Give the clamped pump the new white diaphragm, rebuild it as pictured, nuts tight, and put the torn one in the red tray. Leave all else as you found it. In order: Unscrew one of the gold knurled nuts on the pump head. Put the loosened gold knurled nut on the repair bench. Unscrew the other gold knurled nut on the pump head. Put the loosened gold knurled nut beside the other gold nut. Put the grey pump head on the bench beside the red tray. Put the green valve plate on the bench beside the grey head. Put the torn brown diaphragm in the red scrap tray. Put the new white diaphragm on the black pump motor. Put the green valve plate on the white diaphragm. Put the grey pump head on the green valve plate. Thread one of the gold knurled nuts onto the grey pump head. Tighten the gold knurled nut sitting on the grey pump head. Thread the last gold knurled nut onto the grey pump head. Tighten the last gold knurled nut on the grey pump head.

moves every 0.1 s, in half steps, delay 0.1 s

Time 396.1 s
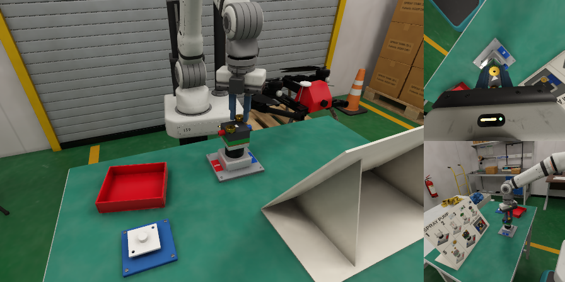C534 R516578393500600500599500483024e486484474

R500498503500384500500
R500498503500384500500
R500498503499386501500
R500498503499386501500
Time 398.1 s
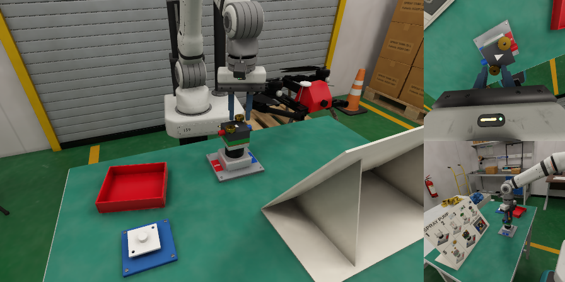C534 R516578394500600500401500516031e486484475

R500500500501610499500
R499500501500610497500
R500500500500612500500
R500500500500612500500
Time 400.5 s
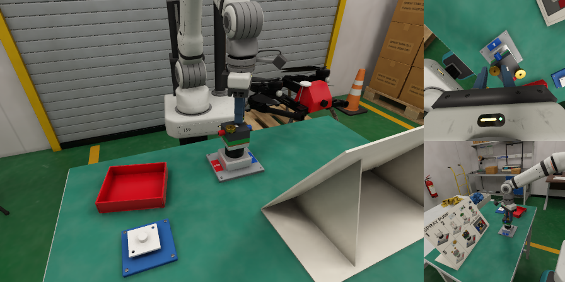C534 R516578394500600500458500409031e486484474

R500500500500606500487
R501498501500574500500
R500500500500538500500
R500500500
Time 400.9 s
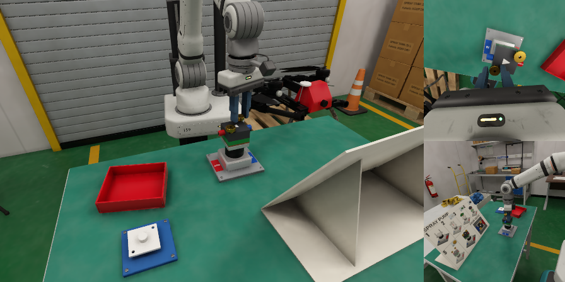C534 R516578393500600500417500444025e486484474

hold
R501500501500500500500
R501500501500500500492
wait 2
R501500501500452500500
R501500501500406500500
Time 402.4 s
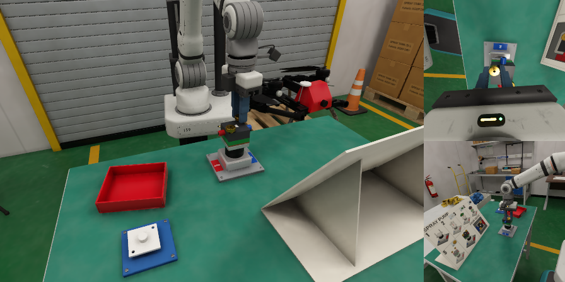C534 R516578393500600500562500422024e486484475

R501500501500384503500
R501500501500384503500
R501500501501386501500
R501500501501386501500
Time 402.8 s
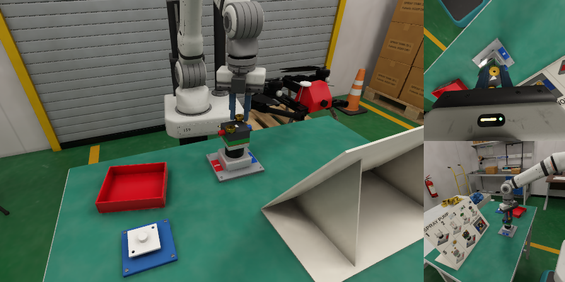C534 R516578393500600500599500484024e486484475

R501500501500384500500
R501500501500384500500
R501500501499386501500
R501500501499386501500
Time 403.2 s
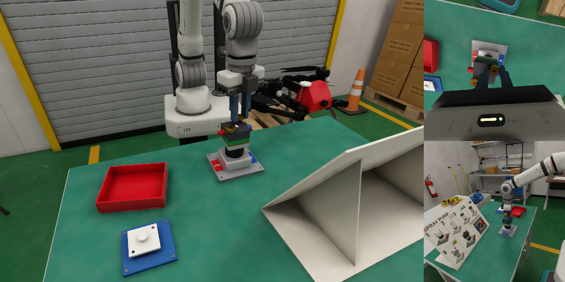C534 R516578393501600500571499570024e486484474

R501500501499386501500
R501500501499384501500
R501500501499384501500
R501500501499386501500
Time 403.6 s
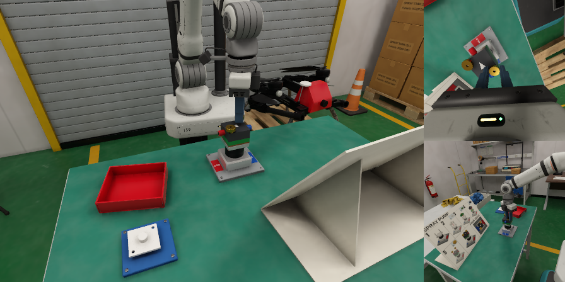C534 R516578393501600500506500600024e486484474

R501500501499386501500
R501500501499384501500
R501500501500384500500
R501500501500386500500
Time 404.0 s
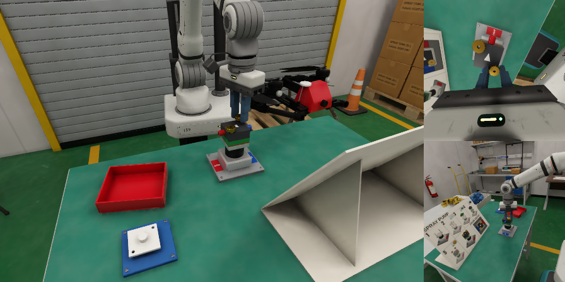C534 R516578393500600500430500571024e486484475

R501500501500386500500
R501500501500394500510
R501500501499440501507
R501500501499496501500
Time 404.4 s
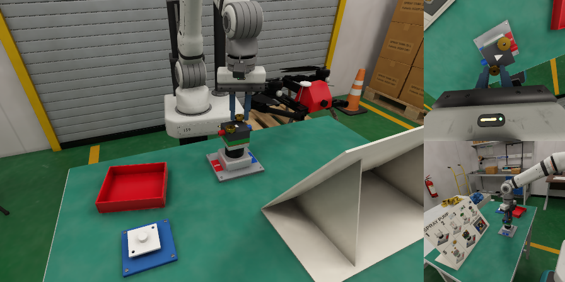C534 R516577393501600500400501498024e486484475

R501500501500550500500
R500498500501590499500
R499498499501608499500
R500500500500610500500
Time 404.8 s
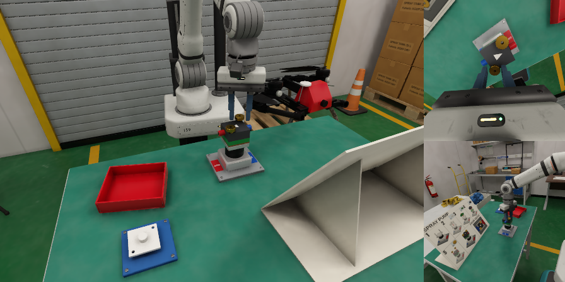C534 R516577394500600500406500535031e486484475

R500500500500610500500
R500500500500612500500
R500500500500612500500
R500500500501610499500
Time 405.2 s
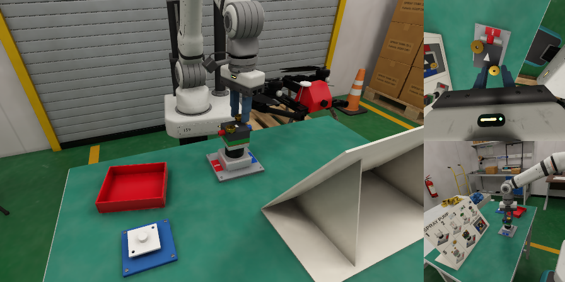C534 R516577394500600500461500592031e486484475

R500500500501610499500
R499500501500612500500
R499500501500612500500
R500498500499610499500
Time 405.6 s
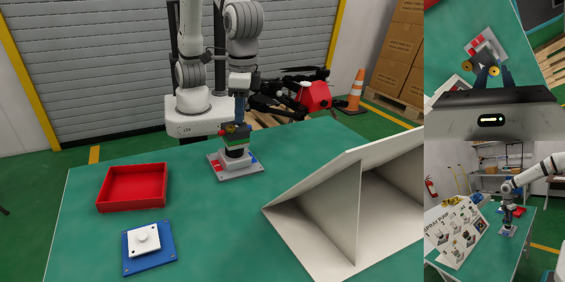C534 R516578394500600500541500591031e486484475

R500500500499610499500
R500500500500610500500
R500500500501610499500
R500500500501612499500
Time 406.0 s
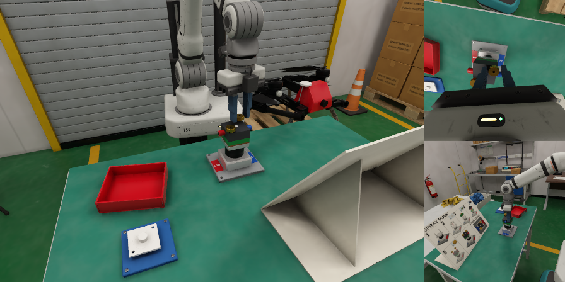C534 R516577394500600500594500534031e486484475

R500500500500612500500
R500498500500610500500
R500500500499610499500
R500500500499612499500
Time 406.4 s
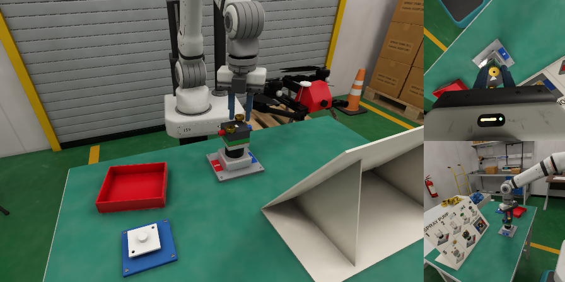C534 R516578394500600500593500464031e486484474

R500500500501612499500
R500498500501610499500
R500500500499610499500
R500500503499610499500
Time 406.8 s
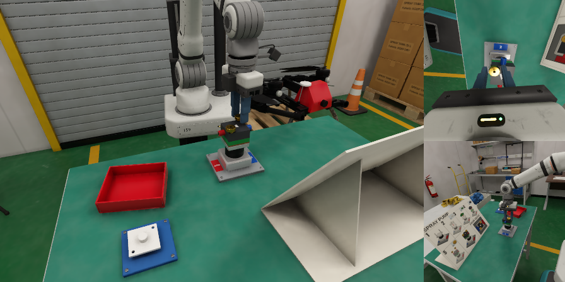C534 R516578393500600501537500407031e486484474

R500500500500610500500
R499500499500612500500
R500500500500612500500
R501498501499604499487
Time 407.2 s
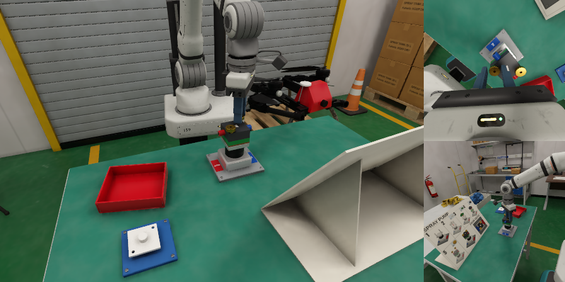C534 R516578393500600500458500409031e486484474

R500498500499572499500
R500500500500538500500
R500500503500514500500
hold
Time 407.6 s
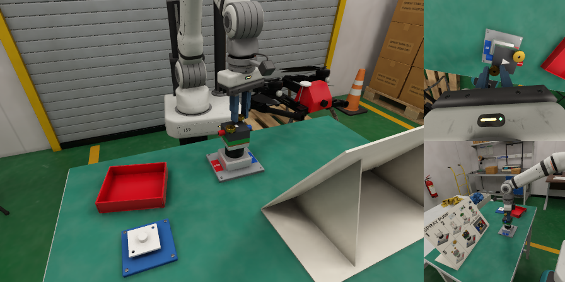C534 R516578393500600500417500445024e486484475

R500500503501500499492
hold
hold
hold
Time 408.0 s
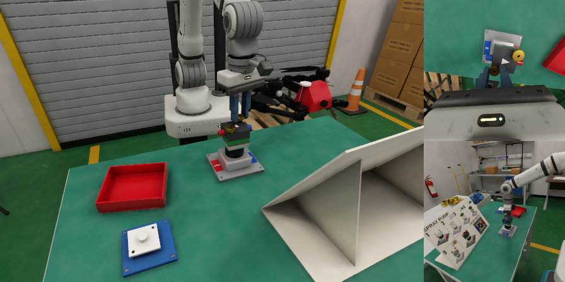C534 R516578393500600500415500447023e486484475

R500500503501452501500
R500500503501406501500
R500500503501386501500
R500500503500384500500
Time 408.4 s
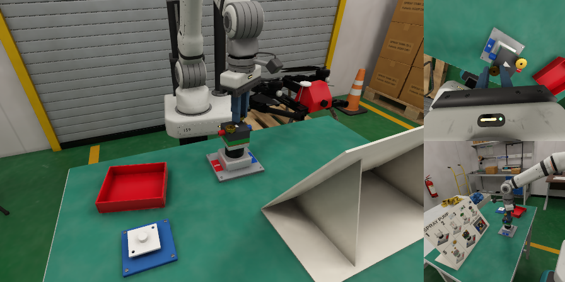C534 R516577393500600500454500411023e486484475

R500500503500384500500
R500500503499384501500
R500500503499384501500
R500500503501384501500
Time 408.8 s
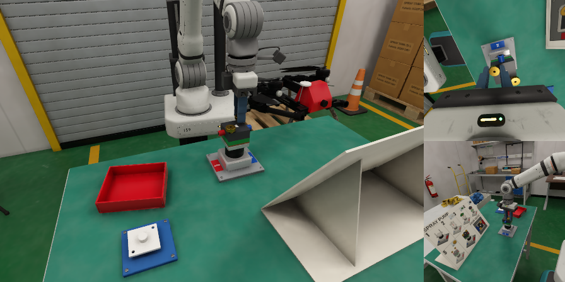C534 R516577393500600500535499406023e486484475

R501500501501384501500
R501500501501384501500
R501500501500386500500
R501500501500386500500
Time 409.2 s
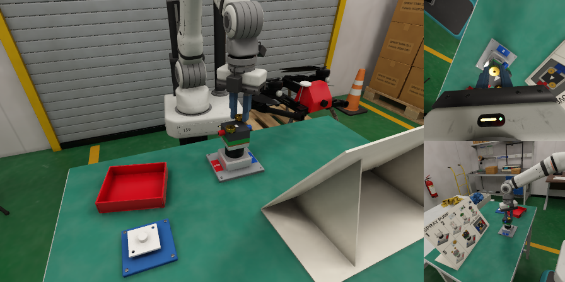C534 R516577394500600500593500464023e486484475

R501500501499386501500
R501500501499386501500
R501500501500386503500
R501500501500386503500
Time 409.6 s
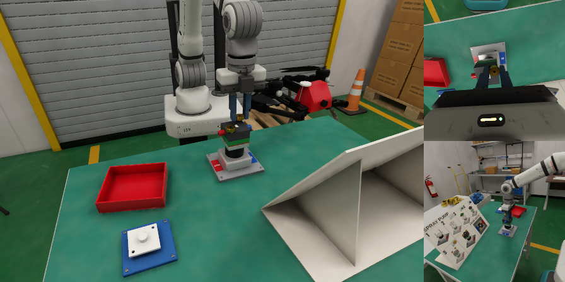C534 R516577394501600500594500535023e486484475

R501500501501384501500
R501500501500384500500
R501500501500386500500
R501500501500386500500
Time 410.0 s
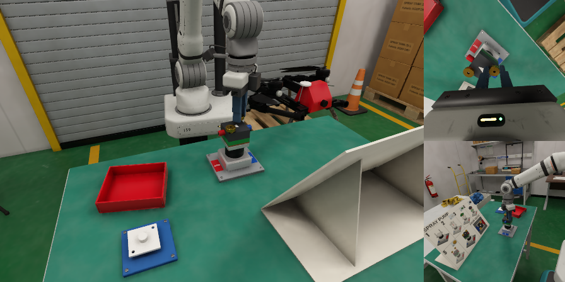C534 R516577393500600500526500596023e486484475

R501500501499386501500
R501500501499386501500
R501500501500386500500
R503498503500386500500
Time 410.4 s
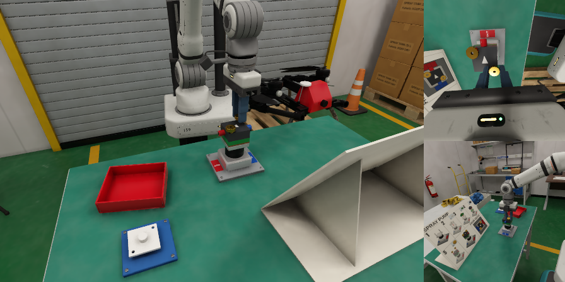C534 R516577393500600500446500584023e486484475

R503498503500386500500
R503498503500384500504
R501500501500384500500
R501500501500396500510
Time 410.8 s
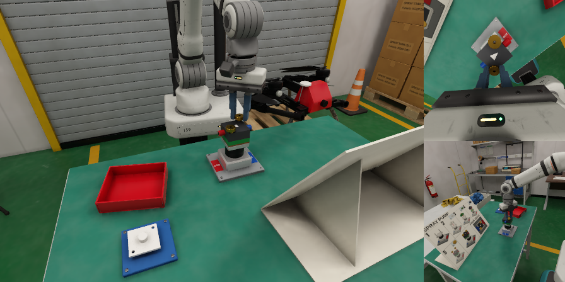C534 R516577394500600500404500526022e486484475

R501500501499442501509
R500498500500496500500
R500498500500550500500
R499500499500590500500
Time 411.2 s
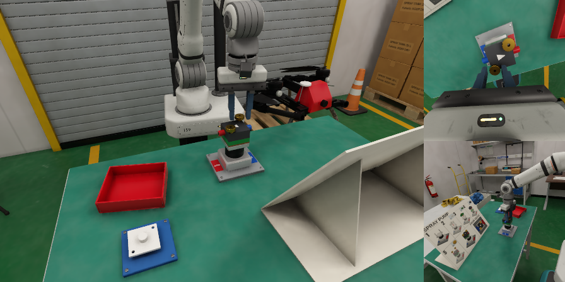C534 R516577394500600500400500506031e486484475

R500500500500608500500
R500500500500612500500
R500500500499612499500
R500500500499610499500
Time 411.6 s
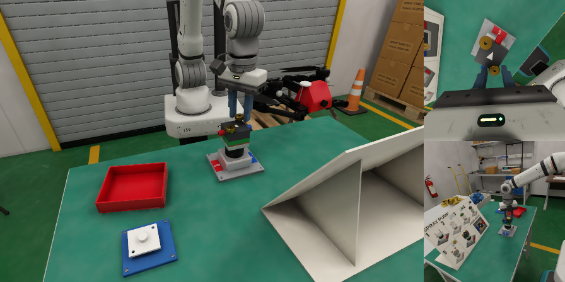C534 R516577394500600500435500576031e486484475

R499500501501610499500
R500500500501610499500
R500500500500612500500
R500498500500612500500
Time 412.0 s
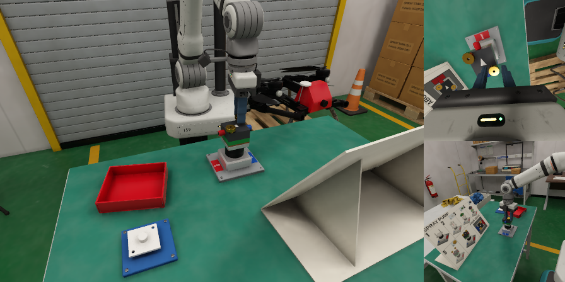C534 R516577394500600500511500599031e486484475

R500498500500610500500
R500500500501610499500
R500500500500610497500
R500500500499610499500
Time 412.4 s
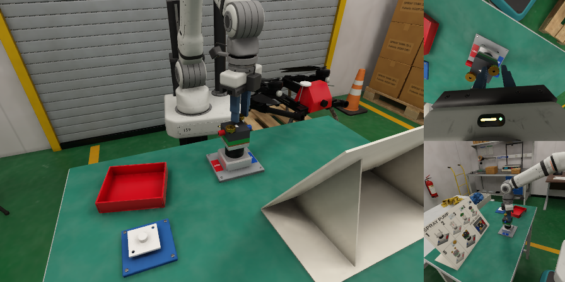C534 R516577394500600500580500560031e486484475

R500500500500612500500
R500500500500612500500
R500500500501610499500
R499500501501610499500
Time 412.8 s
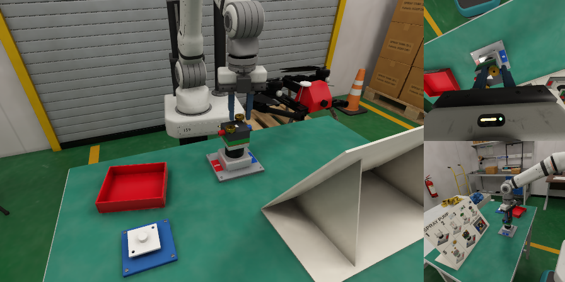C534 R516577394500600500599500483031e486484475

R500500500500610500500
R500500500500610500500
R501498501499612499500
R500500500499612499500
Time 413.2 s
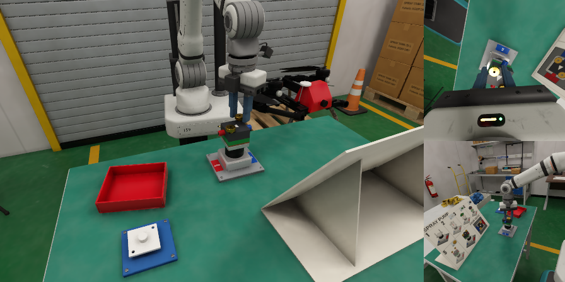C534 R516577394500600500564500423031e486484474

R500500500500610500500
R500500500501610499500
R500500500499610499500
R499500501499612499500
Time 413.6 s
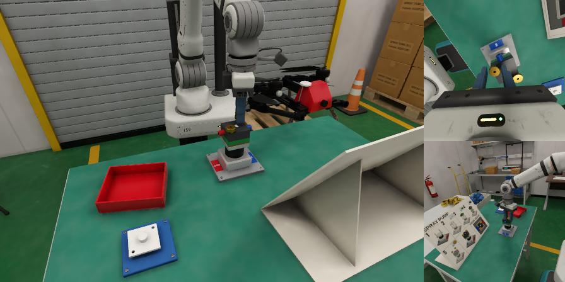C534 R516577394500600500488500401031e486484474

R500498500500612500500
R500498500501604499487
R500500500500572500500
R500500500500538500500
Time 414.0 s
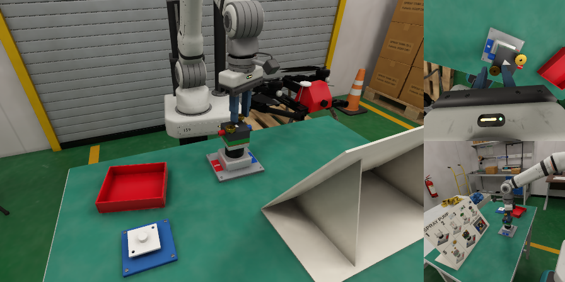C534 R516577394500600500422500437031e486484475

R500500500500514500500
hold
hold
R501500501500500500494
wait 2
R501500501500454500500
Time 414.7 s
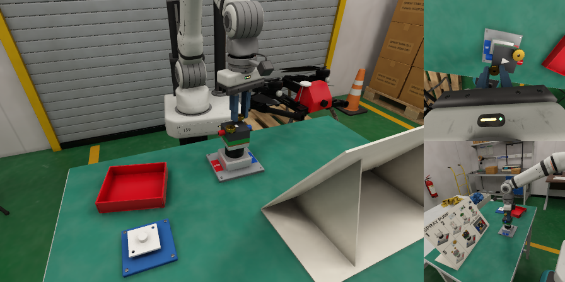C534 R516577394500600500416500446022e486484475

R501500501500408500500
R501500501500388500500
R501500501500386500500
R501500501500384500500
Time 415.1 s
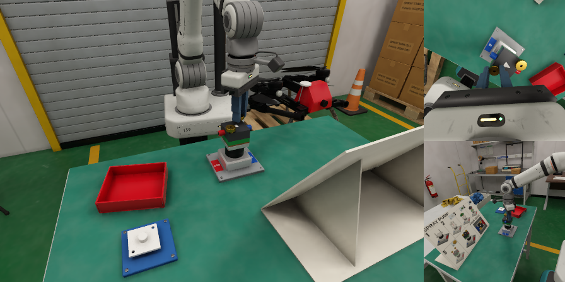C534 R516577394500600500454500411022e486484475

R501500501500384500500
R501500501499384501500
R503500503499386501500
R503500503500386500500
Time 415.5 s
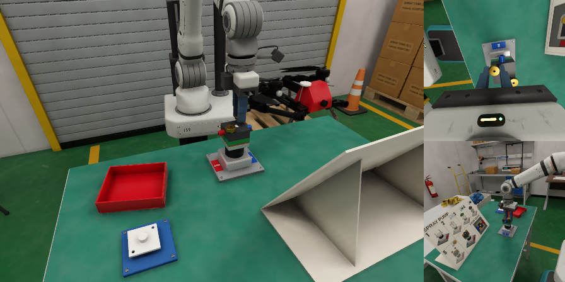C534 R516577393500600500545500411022e486484475

R503500503501384501500
R503500503501384501500
R503500503500386500500
R502500504500386500500
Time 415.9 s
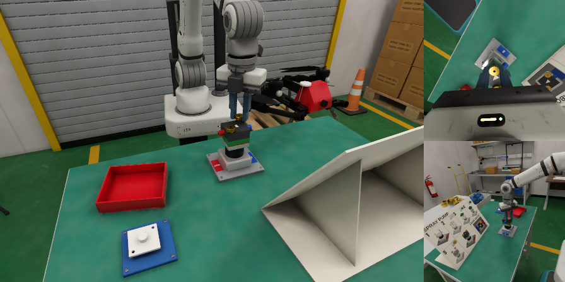C534 R516577393500600500593500463022e486484475

R502500504501384501500
R500500503500384503500
R500500503501386501500
R500498503500388500500
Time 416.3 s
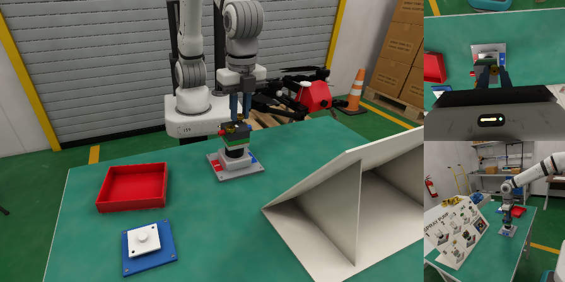C534 R516577393500600500585500553022e486484475

R500498503500388500500
R500496503499388501500
R501496501500396503500
R500496500501434501500
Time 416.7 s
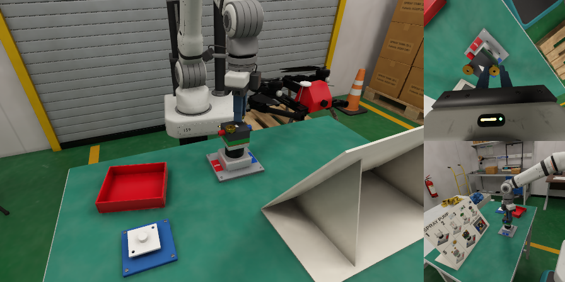C534 R516577394500600499519501598022e486484475

R499498501500474500500
hold
R500498500500500500500
hold
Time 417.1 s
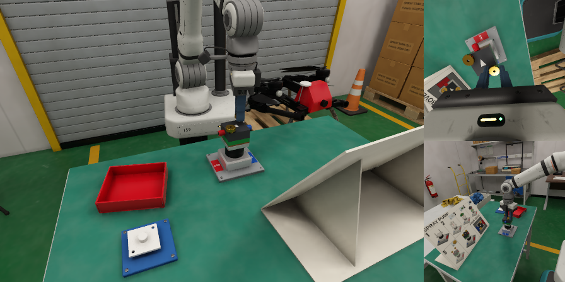C534 R516577394500600499499501600022e486484475

R500500500
R500498503
R501486501500504500500
R503476506500508500500
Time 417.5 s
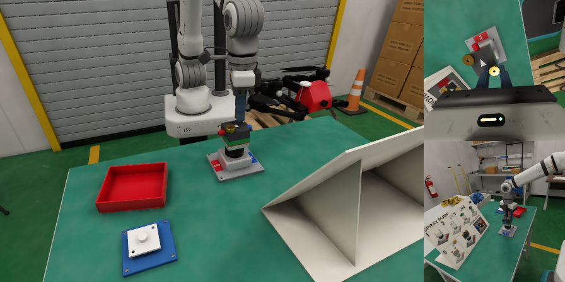C534 R516576394500600500499500600022e486484475

R517474526500518500500
R532478551500528500500
R544486570500534500500
R550496579501536499500
